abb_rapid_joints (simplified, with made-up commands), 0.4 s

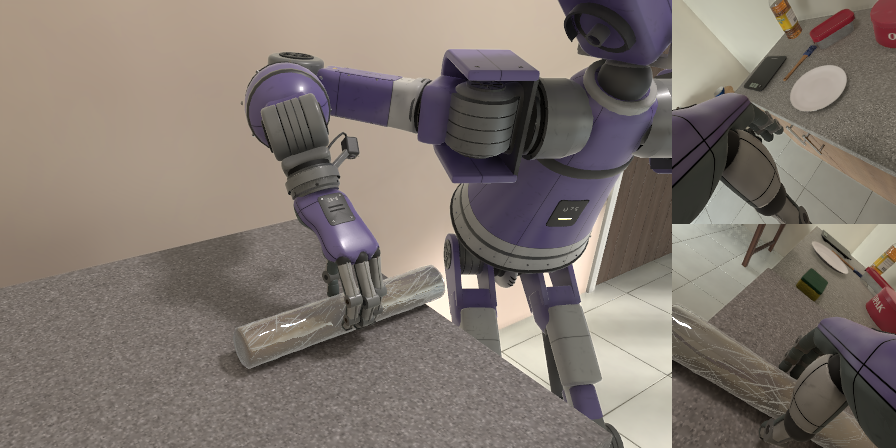R joints 117 125 -82 129 112 -56 -28, 308 -408 35, 0 0 -100, 88 47 0, 57, tips 15 11 125, 21 83 126, 4 83 125, -12 83 122. L joints 143 16 -74 82 71 -98 62, 585 -7 239, 0 0 -100, -100 0 0, 96, tips 15 12 123, 21 -106 124, 4 -106 125, -13 -107 122. Torso joints 320. Camera 891 -483 406, -91 9 -41, 9 100 2
T_ROB_R: MoveAbsJ [116.7,124.5,-81.6,129.1,111.5,-56.0,-28.4], v10, fine, tool0;
T_ROB_R: g_MoveTo 57.0;
T_ROB_R: Set_thumb [15.1,10.9,124.8];
T_ROB_R: Set_index [20.9,82.8,125.8];
T_ROB_R: Set_middle [4.1,82.9,125.4];
T_ROB_R: Set_ring [-12.4,83.1,121.7];
T_ROB_L: MoveAbsJ [142.5,15.5,-74.0,81.5,71.1,-97.9,62.3], v10, fine, tool0;
T_ROB_L: g_MoveTo 96.0;
T_ROB_L: Set_thumb [15.1,12.0,123.1];
T_ROB_L: Set_index [21.1,-105.7,124.2];
T_ROB_L: Set_middle [4.0,-106.2,125.3];
T_ROB_L: Set_ring [-12.5,-106.9,121.6];
Set_torso [319.6];

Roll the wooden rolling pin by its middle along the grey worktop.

T_ROB_R: MoveAbsJ [116.4,124.6,-82.9,129.3,110.8,-54.6,-28.7], v20, fine, tool0;
T_ROB_R: g_MoveTo 29.0;
T_ROB_R: Set_thumb [15.5,21.7,123.5];
T_ROB_R: Set_index [20.9,72.5,124.9];
T_ROB_R: Set_middle [4.1,75.2,125.0];
T_ROB_R: Set_ring [-12.4,72.9,121.8];
